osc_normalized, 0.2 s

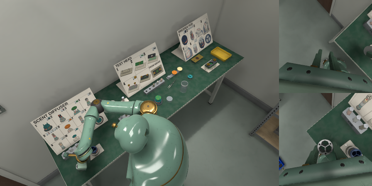R 468 60 977, 34 13 -93, 32 -95 -1, 45. L 465 264 1004, 34 -7 -94, -21 -98 0, 24. Base. Camera 22 331 2090, 11 -60 -79, -99 -11 -6

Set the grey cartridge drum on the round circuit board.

[-0.010, -0.002, 0.007, -0.003, -0.007, -0.023, 0.35, 0.000, 0.000, 0.000, 0.000, 0.000, 0.000, 0.57, 0.000, 0.000, 0.000]
